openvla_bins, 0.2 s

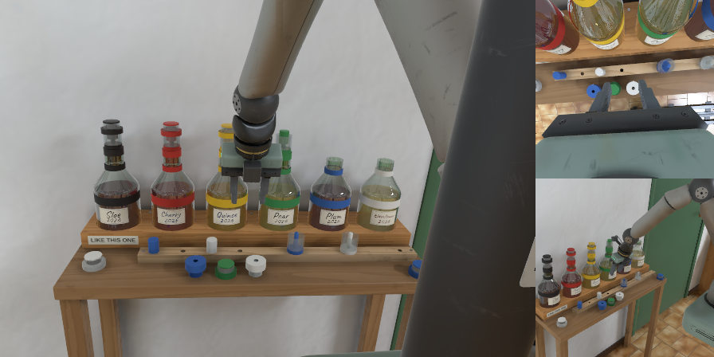R -40 37 800, -9 76 65, 99 2 11, 46. Base. Camera 1228, 6 -93 -35

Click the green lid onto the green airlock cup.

113 160 128 128 128 128 107 128 128 128
